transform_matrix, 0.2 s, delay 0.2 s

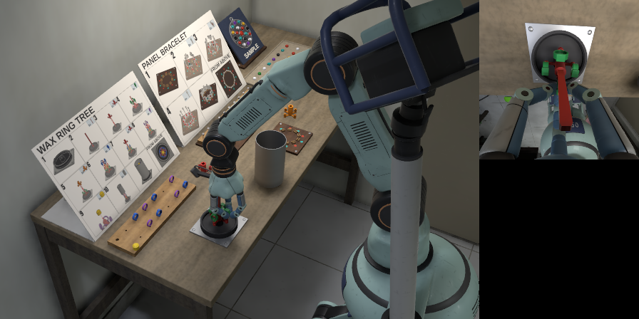R 377 36 72, -8 -2 -100, -55 -84 6, 3, tips 0 -10 146, 9 4 147, -8 4 147. Base. Camera -63 1022 1186, 29 -70 -65, -92 -39 1
matrix: 0.834 -0.546 -0.077 0.377 -0.549 -0.835 -0.024 0.036 -0.051 0.062 -0.997 0.072; gripper: 0.003; thumb: 0.000 -0.010 0.146; index: 0.009 0.004 0.147; middle: -0.008 0.004 0.147
base: 0.000 0.000 0.000

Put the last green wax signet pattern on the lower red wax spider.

matrix: 0.829 -0.554 -0.077 0.376 -0.557 -0.830 -0.023 0.034 -0.051 0.062 -0.997 0.066; gripper: 0.001; index: 0.007 0.004 0.146; middle: -0.006 0.004 0.146
